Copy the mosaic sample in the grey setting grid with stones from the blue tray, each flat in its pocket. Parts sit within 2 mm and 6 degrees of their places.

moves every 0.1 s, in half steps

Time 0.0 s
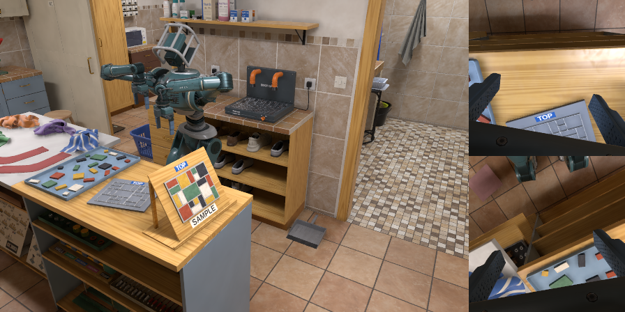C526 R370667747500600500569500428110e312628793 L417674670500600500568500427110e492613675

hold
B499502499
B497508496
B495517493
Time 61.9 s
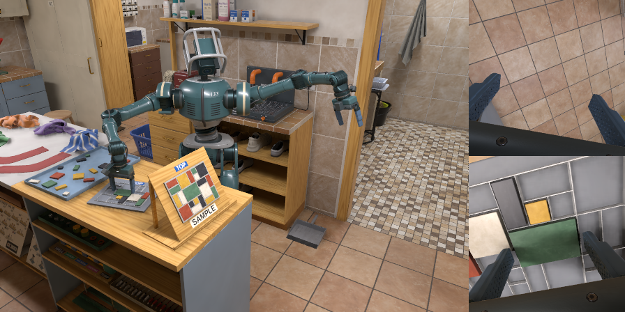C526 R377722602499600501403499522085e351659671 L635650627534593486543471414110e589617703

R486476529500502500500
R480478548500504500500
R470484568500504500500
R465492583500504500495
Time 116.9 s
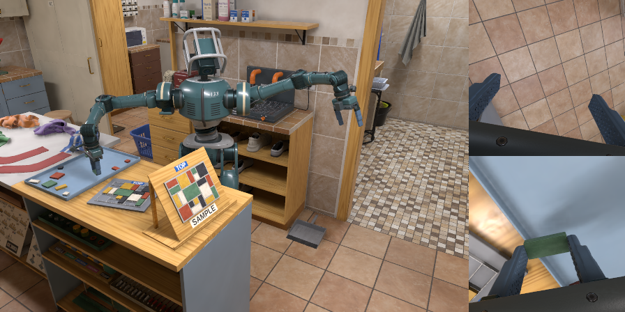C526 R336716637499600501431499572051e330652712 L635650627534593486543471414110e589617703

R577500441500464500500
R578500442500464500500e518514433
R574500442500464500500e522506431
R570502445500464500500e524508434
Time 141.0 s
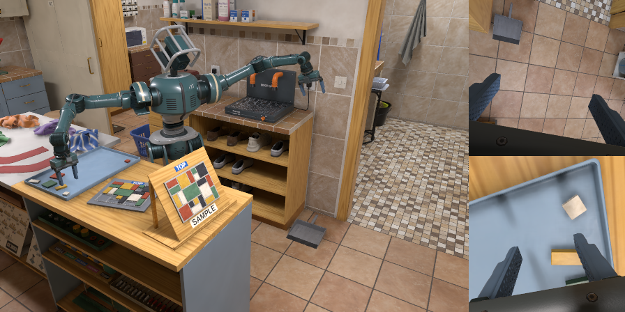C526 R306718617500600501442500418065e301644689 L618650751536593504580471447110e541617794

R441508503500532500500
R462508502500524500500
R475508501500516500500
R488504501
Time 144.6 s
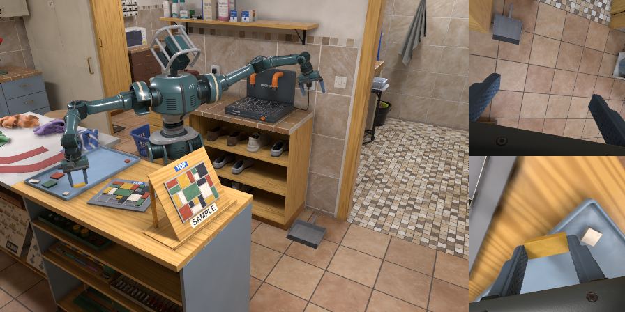C526 R328716605499600501412499453051e308651677 L618650751536593504580471447110e541617794

R606500457500530500500
R606500457498530499500
R606500459498530499500
R606498457500530500500e567512443
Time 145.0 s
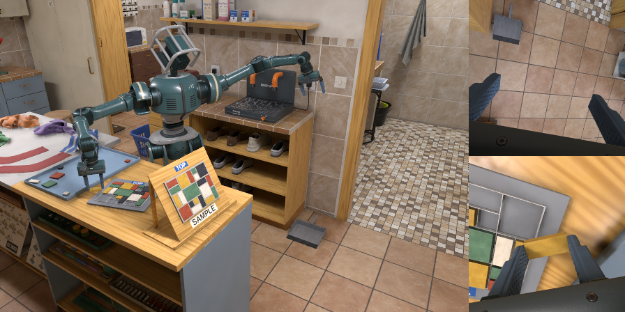C526 R350716596499600500404499473051e319656665 L618650751536593504580471447110e541617794

R606500457500530500500
R607498456500530500500
R604500458500530500500
R598502460500530500500
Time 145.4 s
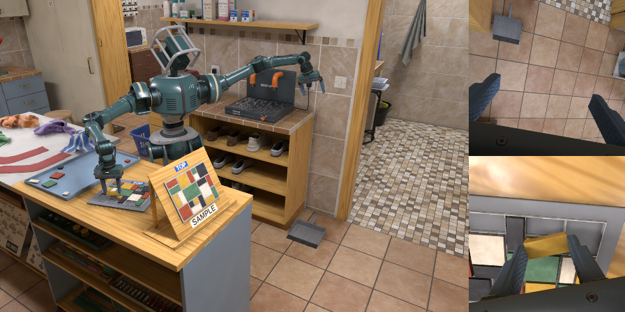C526 R372716587499600501400499495051e337658653 L618650751536593504580471447110e541617794

R588506464498530499500
R568510473498528499500
R550510479498528499500
R533510487500522500500
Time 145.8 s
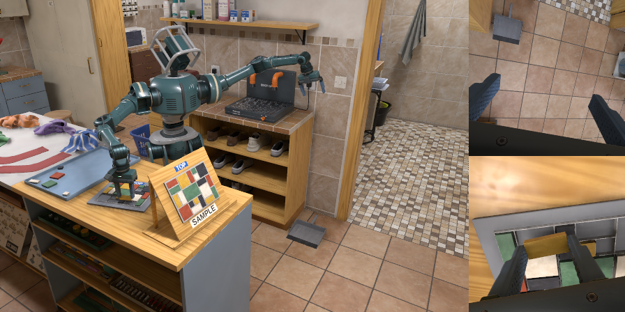C526 R386718582499600501401499513051e352660647 L618650751536593504580471447110e541617794

R519506492499516502500
R506504496
hold
hold
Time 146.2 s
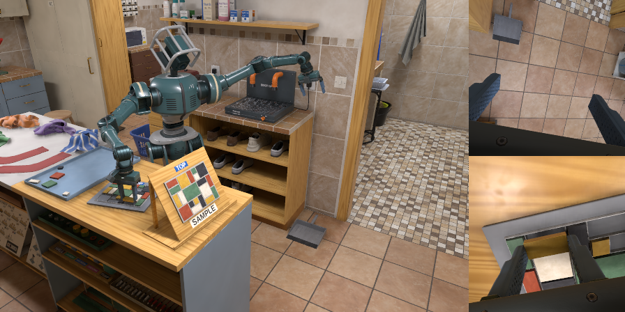C526 R389719580499600500403499523051e355660647 L618650751536593504580471447110e541617794

hold
R502508501501500498500
R502514501
R502516501
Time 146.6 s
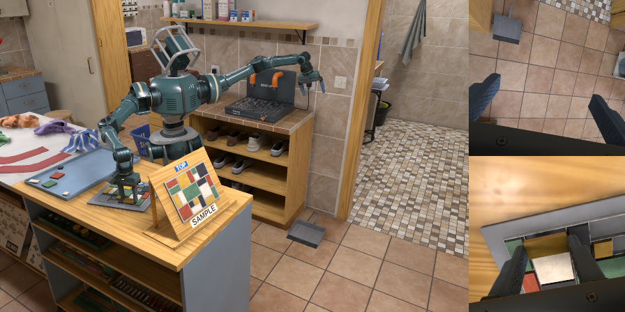C526 R390721580499600500403499523051e355661647 L618650751536593504580471447110e541617794

R500512500
R500510500
R500508500500500500510
R500504500500500500508
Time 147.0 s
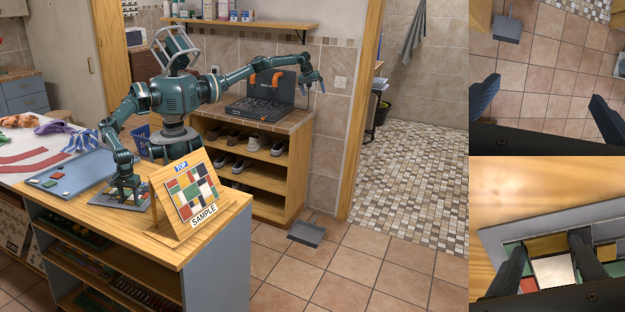C526 R390723580499600500403499523060e356661647 L618650751536593504580471447110e541617794

hold
hold
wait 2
R495492502
R487482505500502500500
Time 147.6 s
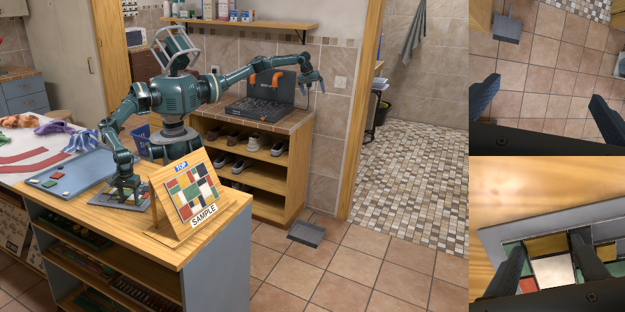C526 R389722581499600500403499523059e355661647 L618650751536593504580471447110e541617794

R470478512500510500497
R453480520500518500500
R430486527500526500497
R418492532502530501493
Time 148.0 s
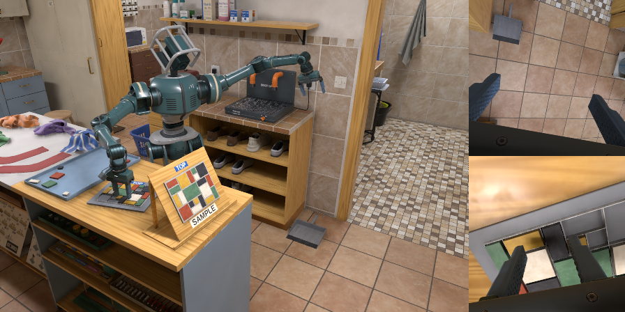C526 R380718584499600500406499534053e344660650 L618650751536593504580471447110e541617794

R405498537502532501500
R402500540500530500497
R399500541500530500500
R397500540501532498496
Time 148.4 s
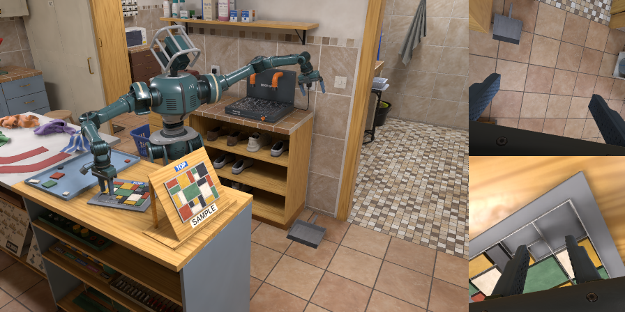C526 R362718591499600500414499552046e326658659 L618650751536593504580471447110e541617794

R397500540501532498500
R396500542502532501497
R397500540502532501500
R400500539502532501496
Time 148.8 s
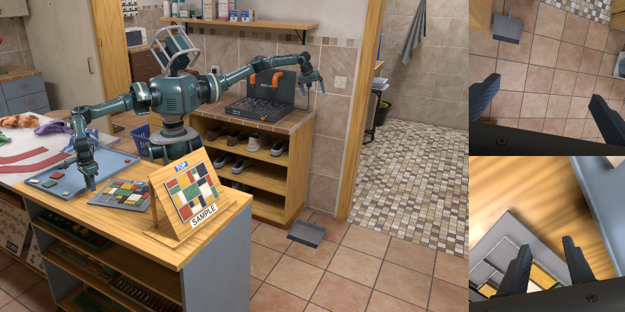C526 R338718601499600500431499572039e313654671 L618650751536593504580471447110e541617794

R397502540500530500500
R397500540500530500497
R396500542500532500500
R397500540500532500500
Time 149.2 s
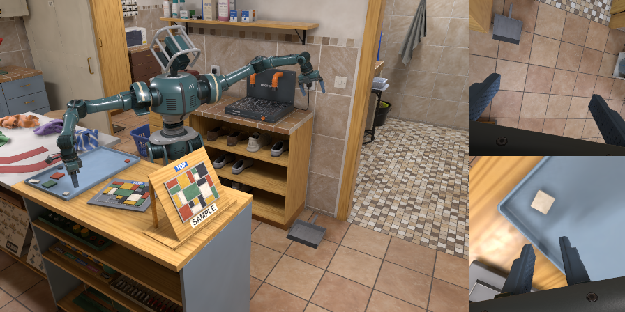C526 R317718609499600501449499586032e305648682 L618650751536593504580471447110e541617794

R397500540500532500500
R397500540502532501500
R397502540502532501500
R399502541500530500497
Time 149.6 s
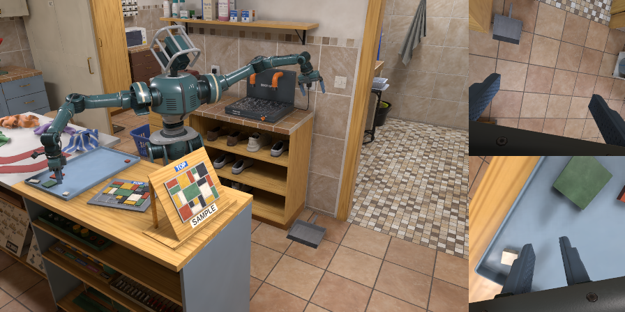C526 R298718617499600501467499594032e301643689 L618650751536593504580471447110e541617794

R397500540500532500497
R397500540500532500500e492498516
R403502536500532500500
R409504534500532500500
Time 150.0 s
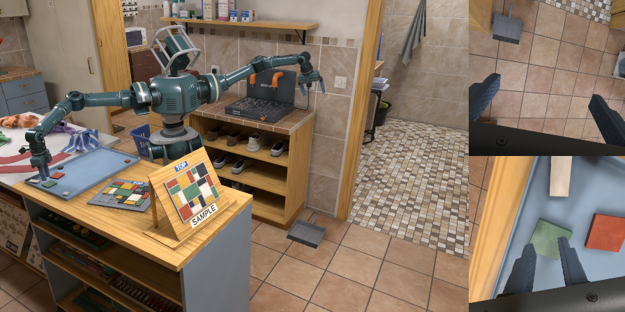C526 R275718626500600501492499600029e300642693 L618650751536593504580471447110e541617794

R425508529499532502500
R441510523499530502500
R459508516502524501500
R476506509502516501500
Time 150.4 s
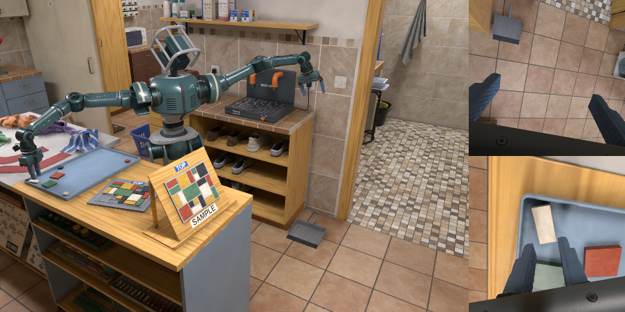C526 R261719631500600501513499599029e300643691 L618650751536593504580471447110e541617794

R492504503
R497502501
hold
hold
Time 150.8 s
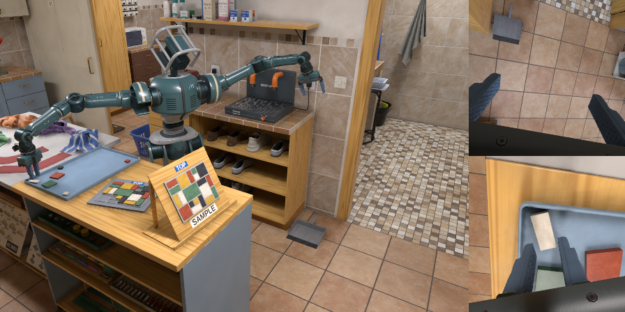C526 R260720632499600501516499599029e301644691 L618650751536593504580471447110e541617794

R498514499
R498526499
R498526499
R500520500
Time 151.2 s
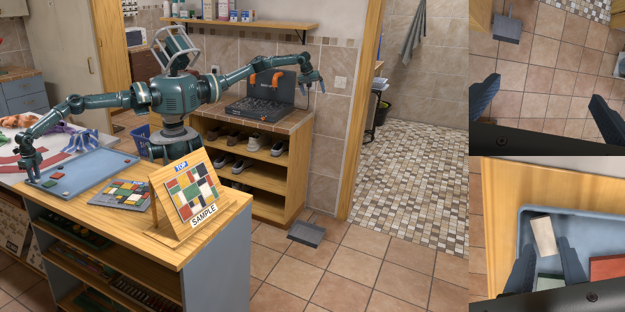C526 R260724631499600501516499599029e301645689 L618650751536593504580471447110e541617794

R500512500
R500508500
hold
hold
hold
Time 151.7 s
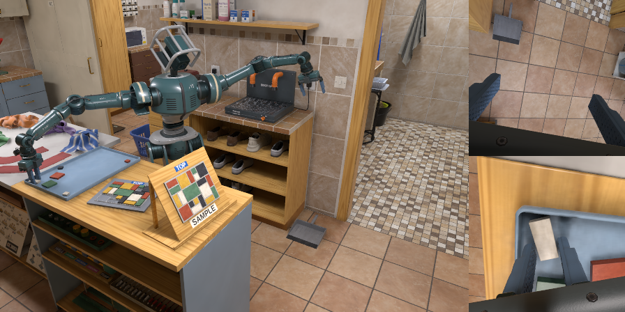C526 R260726631499600501516499599029e302646688 L618650751536593504580471447110e541617794

R500500500500500500490
hold
hold
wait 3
R503492499
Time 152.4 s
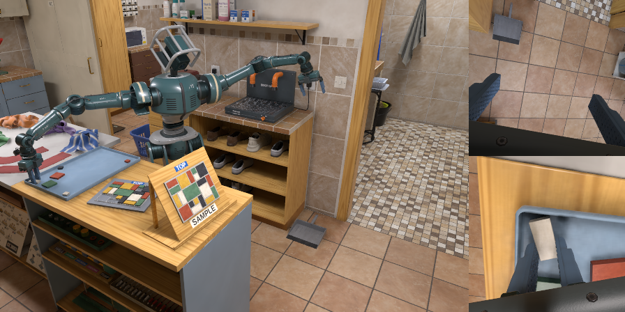C526 R260726631499600501516499599023e302646688 L618650751536593504580471447110e541617794

R504482497
R513468495
R527460489
R551462480
